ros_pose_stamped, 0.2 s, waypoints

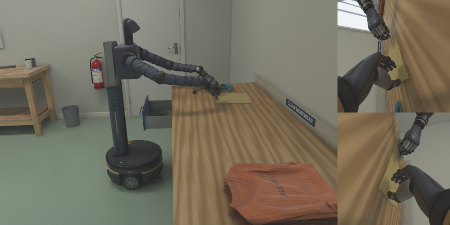R 746 -242 852, 63 4 -77, 8 99 12, 36, tips 15 22 124, 21 72 125, 4 73 126, -13 73 122, -28 75 109. L 753 -4 853, 63 -4 -77, -9 99 -12, 36, tips 15 -21 124, 21 -72 125, 4 -72 125, -13 -73 122, -27 -75 109. Base. Camera 479 -2319 1490, -5 94 -34, 100 4 -4
right_pose: {position: {x: 0.7458, y: -0.2425, z: 0.8516}, orientation: {x: 0.055, y: 0.940, z: 0.042, w: 0.334}}
right_gripper: {position: 0.0356}
right_thumb: {thumb_x: 0.0151, thumb_y: 0.0215, thumb_z: 0.1245}
right_index: {index_x: 0.0209, index_y: 0.0718, index_z: 0.1254}
right_middle: {middle_x: 0.0040, middle_y: 0.0725, middle_z: 0.1256}
right_ring: {ring_x: -0.0126, ring_y: 0.0729, ring_z: 0.1217}
right_little: {little_x: -0.0278, little_y: 0.0746, little_z: 0.1095}
left_pose: {position: {x: 0.7526, y: -0.0043, z: 0.8530}, orientation: {x: -0.060, y: 0.940, z: -0.040, w: 0.335}}
left_gripper: {position: 0.0358}
left_thumb: {thumb_x: 0.0148, thumb_y: -0.0214, thumb_z: 0.1244}
left_index: {index_x: 0.0211, index_y: -0.0723, index_z: 0.1253}
left_middle: {middle_x: 0.0038, middle_y: -0.0720, middle_z: 0.1251}
left_ring: {ring_x: -0.0128, ring_y: -0.0729, ring_z: 0.1219}
left_little: {little_x: -0.0271, little_y: -0.0746, little_z: 0.1092}
base: {forward: 0.0000, left: 0.0000, turn_left: 0.000}

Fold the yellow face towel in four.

right_pose: {position: {x: 0.7506, y: -0.2407, z: 0.8374}, orientation: {x: 0.055, y: 0.940, z: 0.042, w: 0.334}}
right_gripper: {position: 0.0355}
right_thumb: {thumb_x: 0.0152, thumb_y: 0.0216, thumb_z: 0.1239}
right_index: {index_x: 0.0209, index_y: 0.0720, index_z: 0.1254}
right_middle: {middle_x: 0.0040, middle_y: 0.0718, middle_z: 0.1252}
right_ring: {ring_x: -0.0126, ring_y: 0.0736, ring_z: 0.1217}
right_little: {little_x: -0.0278, little_y: 0.0744, little_z: 0.1095}
left_pose: {position: {x: 0.7600, y: -0.0043, z: 0.8387}, orientation: {x: -0.060, y: 0.940, z: -0.040, w: 0.335}}
left_gripper: {position: 0.0355}
left_thumb: {thumb_x: 0.0149, thumb_y: -0.0212, thumb_z: 0.1244}
left_index: {index_x: 0.0211, index_y: -0.0724, index_z: 0.1252}
left_middle: {middle_x: 0.0038, middle_y: -0.0721, middle_z: 0.1251}
left_ring: {ring_x: -0.0128, ring_y: -0.0730, ring_z: 0.1219}
left_little: {little_x: -0.0273, little_y: -0.0739, little_z: 0.1092}
